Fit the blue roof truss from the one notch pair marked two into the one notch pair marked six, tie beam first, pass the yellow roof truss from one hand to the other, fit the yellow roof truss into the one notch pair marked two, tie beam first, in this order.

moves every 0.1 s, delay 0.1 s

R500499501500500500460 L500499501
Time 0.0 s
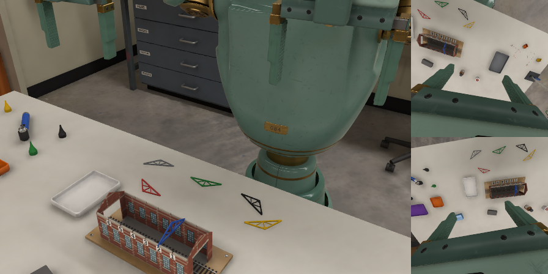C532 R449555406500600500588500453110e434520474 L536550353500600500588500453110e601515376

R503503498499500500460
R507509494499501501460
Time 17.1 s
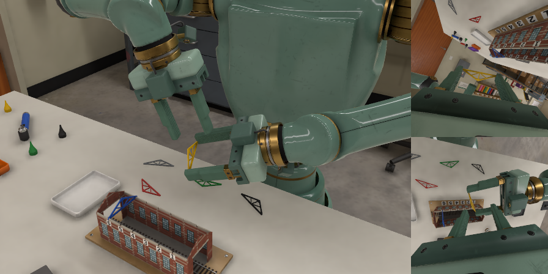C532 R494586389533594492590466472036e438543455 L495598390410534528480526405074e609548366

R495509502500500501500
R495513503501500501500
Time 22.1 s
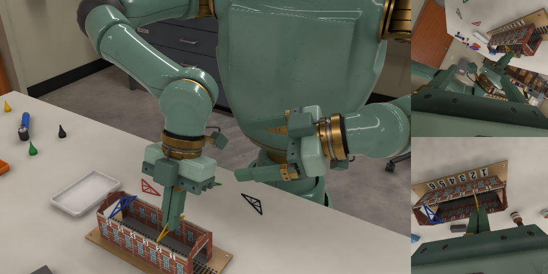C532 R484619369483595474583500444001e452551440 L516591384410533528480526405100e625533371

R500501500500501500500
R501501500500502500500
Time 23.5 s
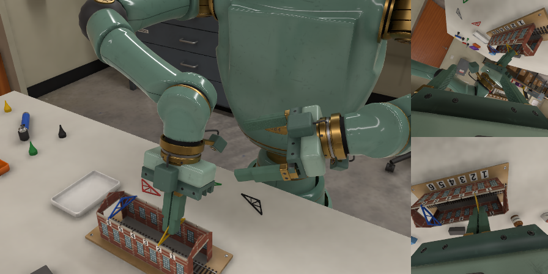C532 R484620369484596477584501446002e453552439 L516591384410533528480526405100e625533371

R500501500501502499500
R500501500500502499500
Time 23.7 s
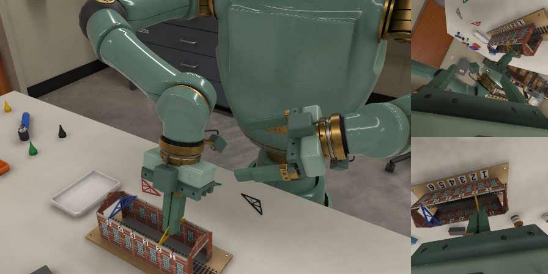C532 R484620369485596478583501444001e453552439 L516591384410533528480526405100e626533371

hold
R500500501500500500500
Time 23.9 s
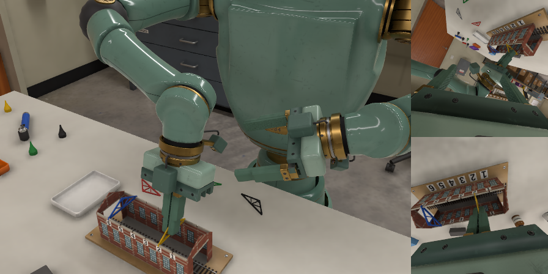C532 R484620369485597479583500444001e453552439 L516591384410533528480526405100e626533371

hold
R500500500500500500512
hold
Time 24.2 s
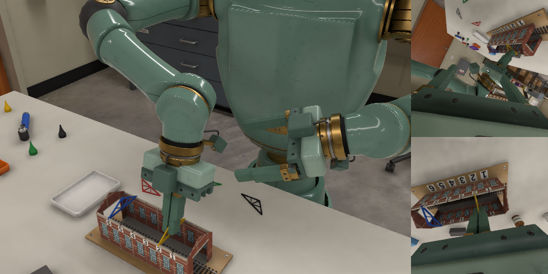C532 R484620369485597479583500444007e453552439 L516591384410533528480526405100e626533371

hold
hold
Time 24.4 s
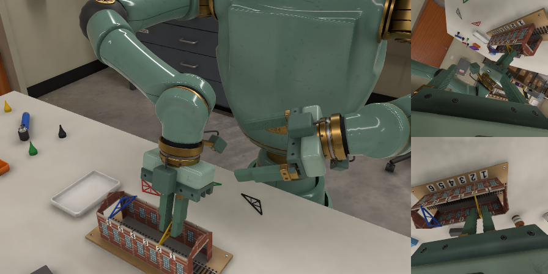C532 R484621369485597479583500444013e453552439 L516591384410533528480526405100e625533371

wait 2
R500494501
R500488501
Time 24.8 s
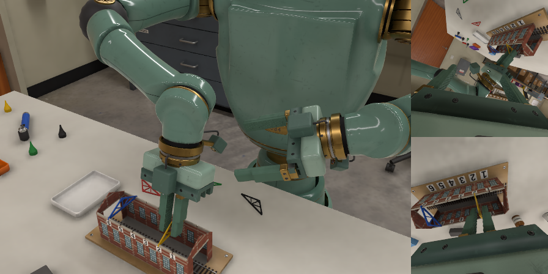C532 R484620369485597479583500444013e453552439 L516591384410533528480526405100e625533371

R500484500
R501483500
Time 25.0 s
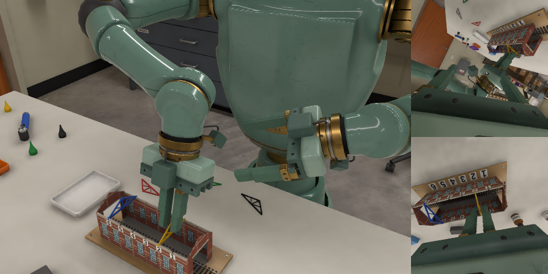C532 R484616369485597479583500444013e453550439 L516591384410533528480526405100e625533371

R502485502
R502485504
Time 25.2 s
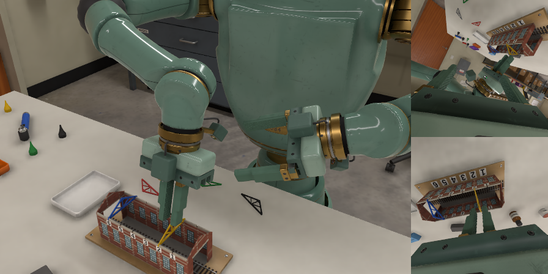C532 R484613369485597479583500444013e453548439 L516591384410533528480526405100e625533371

R503479506
R504473507
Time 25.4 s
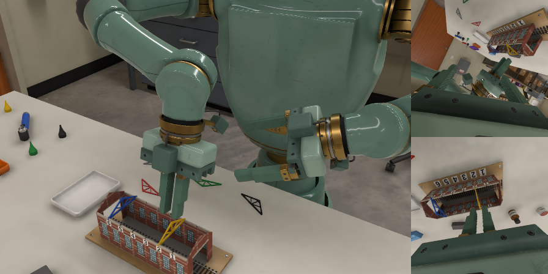C532 R485609370485597478583500444013e452545440 L516591384410533528480526405100e625533371

R504477506
R503485505
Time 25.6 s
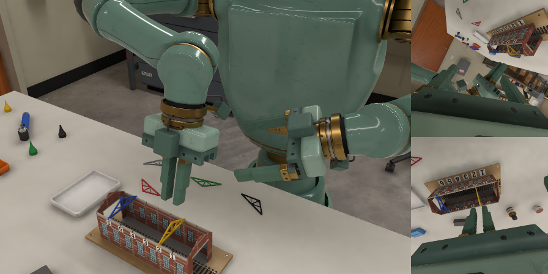C532 R486603371485596478583500444013e452541441 L516591384410533528480526405100e626533371

R501493502 L500500500
R500497501
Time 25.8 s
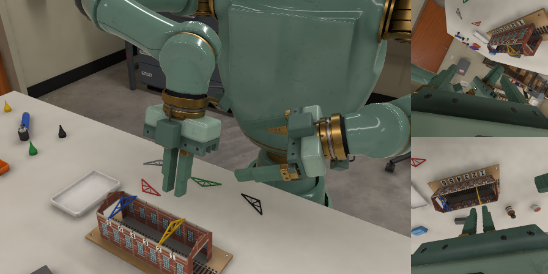C532 R486602372485597478583500444013e452540441 L516591384410533528480526405100e625533371

hold
hold
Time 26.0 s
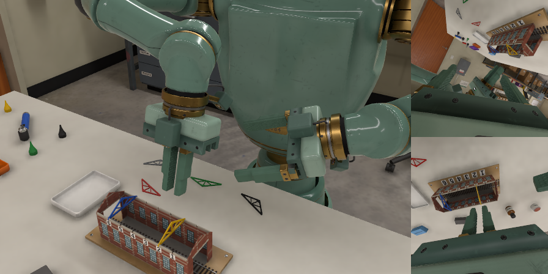C532 R486601372485597479583500444013e452540441 L516591384410533528480526405100e625533371

hold
hold
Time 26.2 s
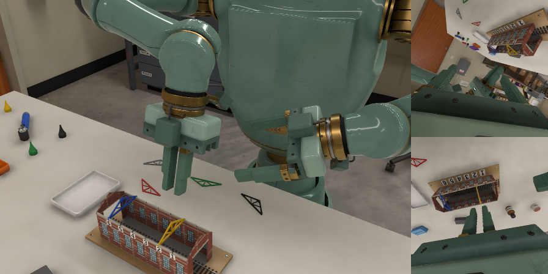C532 R486601372485597479583500444013e452540441 L516591384410533528480526405100e625533371

hold
hold
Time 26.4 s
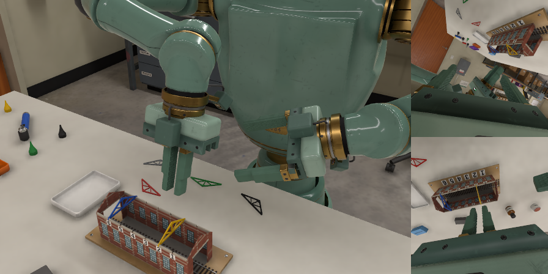C532 R486601372485597479583500444013e452540441 L516591384410533528480526405100e625533371

hold
hold
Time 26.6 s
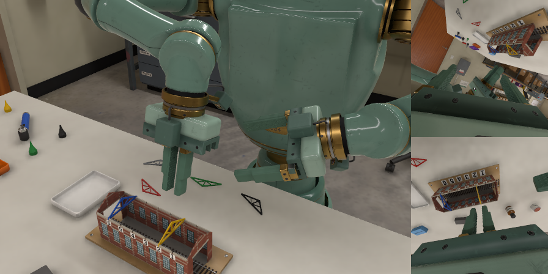C532 R486602372485597479583500444013e452540441 L516591384410533528480526405100e625533371

done
